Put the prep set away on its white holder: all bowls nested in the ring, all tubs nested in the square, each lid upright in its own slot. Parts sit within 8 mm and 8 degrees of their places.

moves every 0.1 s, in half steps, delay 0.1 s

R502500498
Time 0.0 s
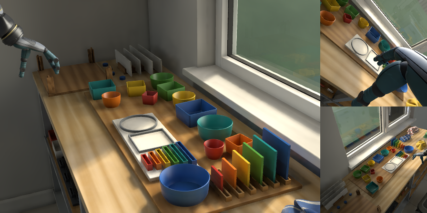C523 R413596545500600500596500529081t513490603i518589604m503590605e368532461

R513504492500504498500t500506501i500494501m500494500
R531514482499512496500t500511501i500489501m500488500
R557524467499520492500t500511501i500488501m500488500
R579536455496530489500t500512500i500489500m500488500
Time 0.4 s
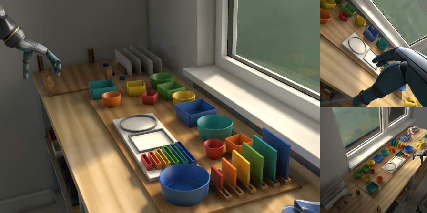C523 R417598543502600499597498525072t513497605i518581606m503582605e368533461

R594542446496534487500t500511500i500489500m500488500
R600546445495538485500t500512500i500489500m500488500
R601546443495538485500t500513500i500489500m500488500
R601546443495538485500t500511500i500488500m500488500
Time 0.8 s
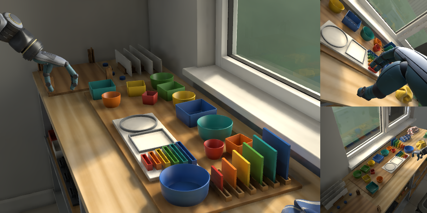C523 R434605533510599495600491503045t513510605i518568606m503568605e371533465

R601546443495538485500t500509500i500494500m500495500
R601546443495538483500t500503500i500495500m500495500
R601548443495538483500t500503500
R601546443495538483500t500503499i500495499m500497499
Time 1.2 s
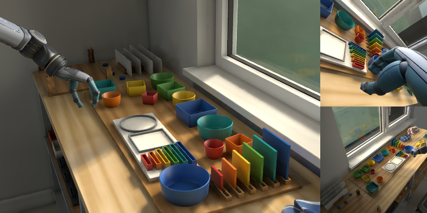C523 R452614522517598488596481479027t513519605i518559606m503559605e379535472

R601546443495538485500t500502500i500499500m500499500
R601546443495538485500
R601548443495538485500
R601548443497536482500
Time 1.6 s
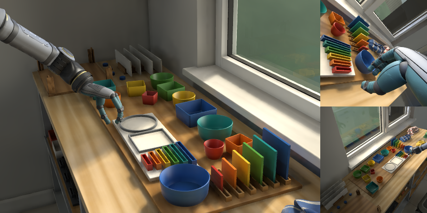C523 R471623511522595480586471458024t513521605i518557606m503558605e390541481

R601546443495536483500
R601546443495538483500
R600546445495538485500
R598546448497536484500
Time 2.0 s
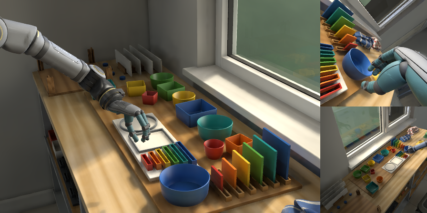C523 R490632501526592471570461440024t513521605i518557606m503558605e403552489

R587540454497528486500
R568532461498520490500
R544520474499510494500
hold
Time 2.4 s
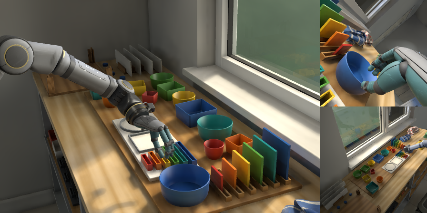C523 R505639492527589464555455429024t513521605i518557606m503558605e415568493

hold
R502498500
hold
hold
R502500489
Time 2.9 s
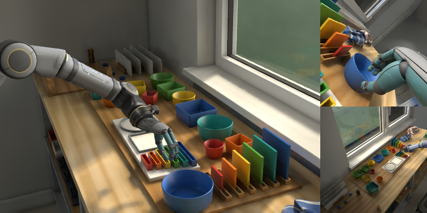C523 R507639491527589464554455429024t513521605i518557606m503558605e417570493

R504500475500502500500
R507500460
R508500456
R506500466
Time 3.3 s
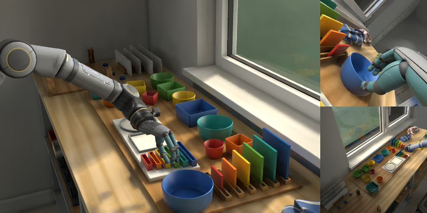C523 R507639486527589464554455429024t513521605i518557606m503558605e417569492

R503498481
hold
hold
hold
R500512500
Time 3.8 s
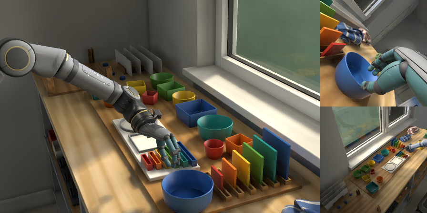C523 R508639483527589464554455429024t513521605i518557606m503558605e418568490

R500524500
R500536498
R500538498500500498500
R500536498
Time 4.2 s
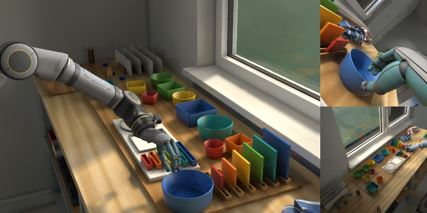C523 R508644483527589464554455429024t513521605i518557606m503558605e418570491

R500532498
R500520498
hold
hold
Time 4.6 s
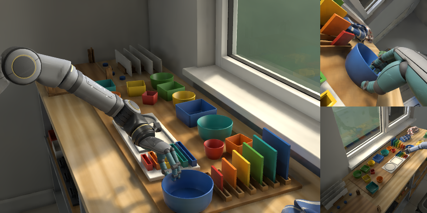C523 R508649483528589463553454429024t513521605i518557606m503558605e420574492

hold
hold
hold
R502498498
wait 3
Rt500503500i500496500m500497500
Rt500505500i500494500m500495500
Rt500505500i500494500m500495500
Rt500505500i500493500m500495500
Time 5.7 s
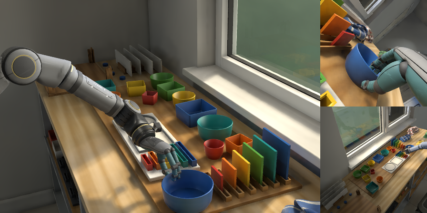C523 R508649483528589464553454429019t513523605i518555606m504556605e420574492

Rt500505500i500494500m500495500
Rt500505500i500493500m500495500
Rt500505500i500493500m500494500
Rt500505500i500498499m500494500
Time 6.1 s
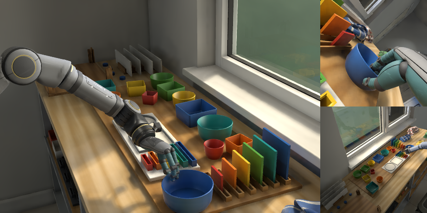C523 R508649483528589464553454429007t513529605i518548606m504550606e420574492

R500496498t500505500m500494500
R500484498t500504498i500495498m500499499
R498464502500498500500t501510496i499490497m500498498
R489444520500492500500t502516493i499486495m500496496
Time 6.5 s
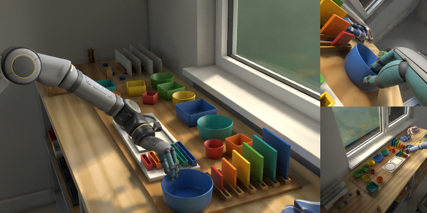C523 R508648483528589464553454429001t513532605i518546605m503545606e419573492

R479432542500484500500t502518493i498486495m500495497
R465440574500478500500i498488495
R454460596500474500500t503518493
R447482609500474500500
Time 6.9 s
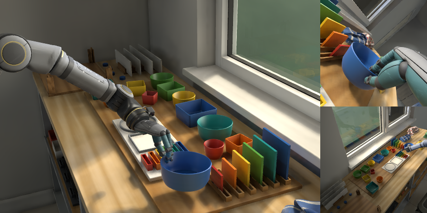C523 R505638490531589466559454434000t511532604i516543605m503545605e414565492

R446496614500474500500e468488524
R446504614500474500500
R447506613500472500500
R446506614500472500500
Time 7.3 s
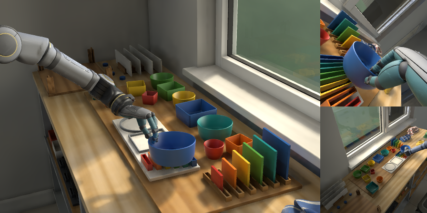C523 R495636512536589472570454445000t511532604i515542605m503545605e407561497

R446506614500472500500
R446506614500474500500
R447506611500474500500
R447506613500472500500
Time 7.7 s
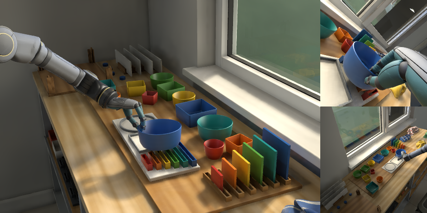C523 R485637533540589479578454458000t511532604i515542605m503545605e402563503

R447506611500472500500
R447506613500472500500
R447506611500472500500
R448506607502474500500
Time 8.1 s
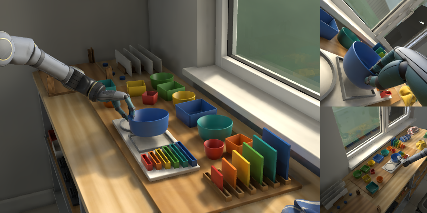C523 R476639555543589486585454473000t511532604i515542605m503545605e397568509

R451506600502476500500
R460504582500482500500
R472502560500488500500
R484500533
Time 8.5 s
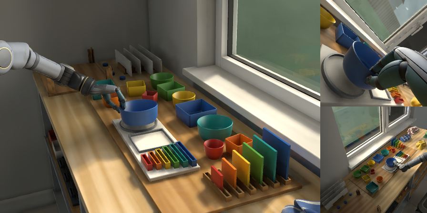C523 R467640575545589492588455486000t511532604i515542605m503545605e394575514

R494498513502496500500
hold
hold
hold
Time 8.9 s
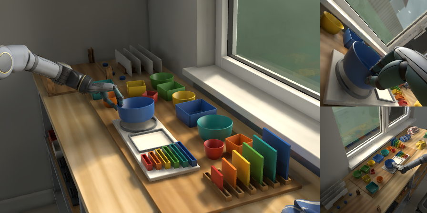C523 R465640579545589494588455488000t511532604i515542605m503545605e393578516

R506504489509500504500
R511510482516500507500t505518492m501496498e517476483
R511516482514500508500e518484487
R508518490
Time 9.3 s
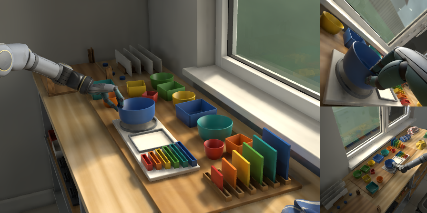C523 R465641578543590498589457486000t511532604i515542605m503545605e394575514

R504520497
R502518500
R500512498
hold
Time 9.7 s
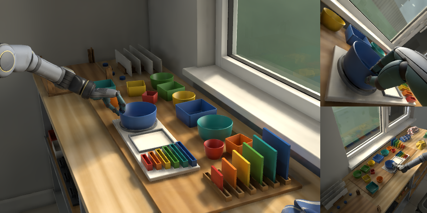C523 R466645577541591501590459485000t512533604i515543605m504545605e396576514

hold
hold
R502500498500502500500t503514495i501490496m500497498
Rt501505499i501497499m500499500
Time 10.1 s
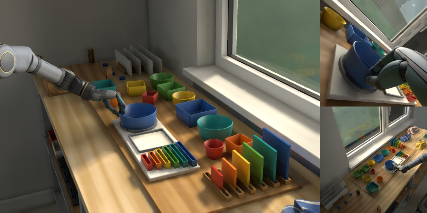C523 R466646577541591501590459485000t512533604i515543605m504545605e396576514

R502500498502502500500t500499500i500501500m500501500
R500498498t500499500i499502500m500501500
R500490500t500498500i499502500m500502500
R500478500t500498500i499502500m500503500
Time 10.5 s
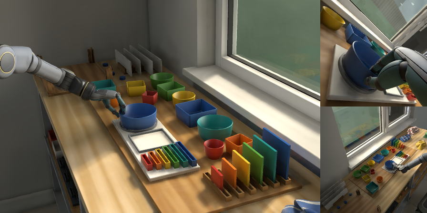C523 R466646577541591501590459484002t511530604i515545606m504546605e396577514

R502460498t501495500i499507500m500506500
R502450498t501490500i501513500m500510500
R502452498i502511500m500509500
R500460500t501494500
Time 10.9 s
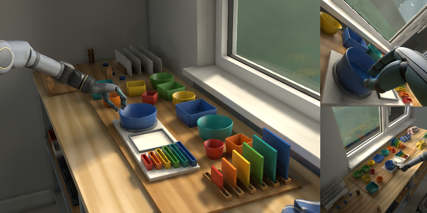C523 R466639577542591501590459484016t512524605i515553605m504553605e395573513

R500474498t501499500i502503500
hold
R502496498
hold
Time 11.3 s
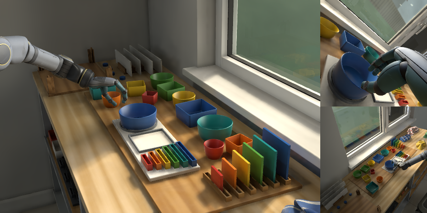C523 R466634577541591501590459484024t513521604i517558605m504558605e395571512

hold
B501500500
B508503503
B520509507
B534516512
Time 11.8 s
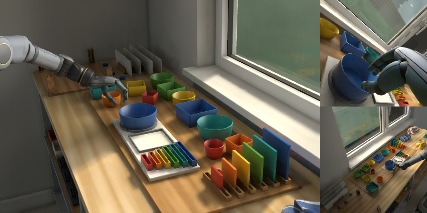C523 R467634579542591501590459484024t513521604i517558605m504558605e396571513

B545520515
B551523518
B552524518
B548522517
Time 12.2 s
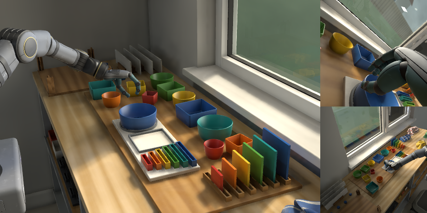C523 R477634598541591503591459489024t513521604i517558605m504558605e407571527

B540518514
R499496496500500500500 B528512510
B514506505
hold
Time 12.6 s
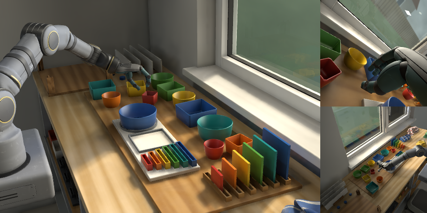C523 R485635614541591504591459492024t513521604i517558605m504558605e418571542

B499500500
B494498498
B489496496
hold
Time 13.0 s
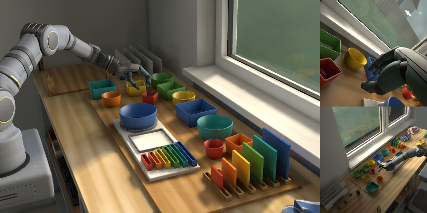C523 R484635613541591504591459492024t513521604i517558605m504558605e418571542

hold
hold
hold
hold
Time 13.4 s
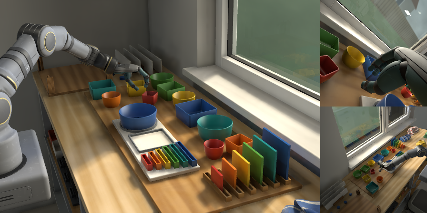C523 R483635612541591504591459492024t513521604i517558605m504558605e417571540

hold
hold
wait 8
B499500500
B497499499
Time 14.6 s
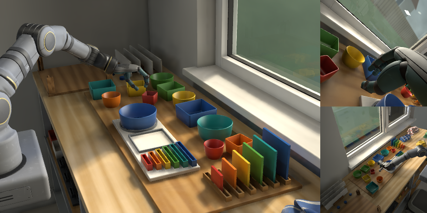C523 R483634611541591504591459492024t513521604i517558605m504558605e417571540

B496498498
B495498498
B500500500
R510494490498498502500t500494500i500506500m500506500
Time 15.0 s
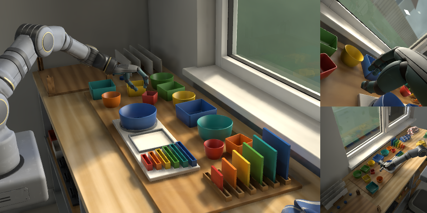C523 R482634610541591504591459491024t513521604i517558605m504558605e416571539

R529488479497494505500t500488500i500511500m500511500
R553484456496488509500t500483500i500516500m500516500
R575490433494484513500t500481500i500518500m500518500
R593502422493482516500t500482500i500518500m500519500
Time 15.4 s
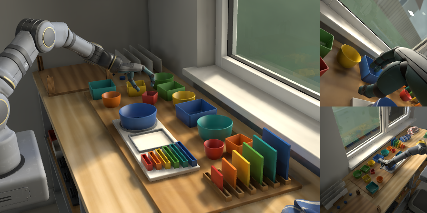C523 R488632605538593504593462497048t513509605i517570606m504570605e418567537

R601508417493480518500t500483498i500513499m500517500
R601512417491480518500t500489498i500510498
R601514417491480518500
R601514417491480516500
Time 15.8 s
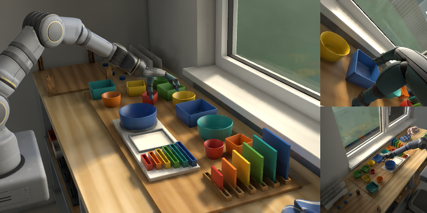C523 R506635590527596503596473510081t513491603i517585605m504589605e427561527

R601512417493478516500
R601514417493478516500
R601514417493480518500
R599516419493480516500
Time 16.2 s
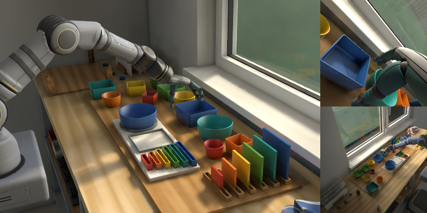C523 R524638575516599500596484524081t513489603i517587605m504589605e439562517

R597518419493480516500
R583522430494482513500
R563526444496488509500
R539522467
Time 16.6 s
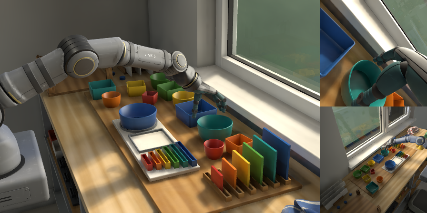C523 R540641561506600497593495536081t513489603i517588605m504589605e452574506

R518512485
R505502495500498500500
hold
hold
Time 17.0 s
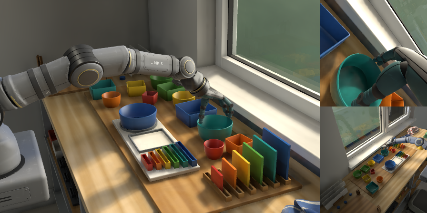C523 R544644558505600497593496538081t513489603i517588605m504589605e454580504

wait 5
Rt500499500i500503499
Rt500494498i500508496m500504498
Rt498488494i500514492m500511494
Rt500483489i500519487m500516490
